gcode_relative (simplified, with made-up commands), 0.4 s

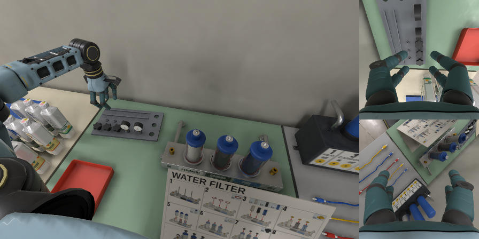R 374 -435 1254, 12 47 -88, 34 81 48, 112, tips 19 -66 131, 19 66 131, -19 66 131, -19 -66 131. L 456 523 1021, -1 0 -100, -97 -26 1, 43, tips 18 30 131, 19 -30 131, -19 -30 131, -19 30 131. Base. Head 25 50. Camera 122 33 1507, 58 27 -76, 42 -91 0

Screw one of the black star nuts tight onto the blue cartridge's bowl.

T2 G91 G1 X-1.2 Y6.6 Z-89.7 A-0.1 B-0.1 C0.9 S43.3
